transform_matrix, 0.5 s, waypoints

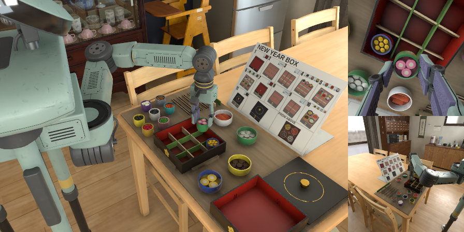R 623 146 830, 0 0 -100, -64 77 0, 45. Base. Camera 241 -670 1523, 25 76 -60, 94 -34 -3
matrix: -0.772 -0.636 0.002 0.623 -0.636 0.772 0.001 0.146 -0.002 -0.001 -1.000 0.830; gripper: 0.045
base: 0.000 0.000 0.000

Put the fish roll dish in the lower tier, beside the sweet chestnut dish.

matrix: -0.771 -0.637 0.004 0.624 -0.637 0.771 0.000 0.146 -0.003 -0.002 -1.000 0.821; gripper: 0.038
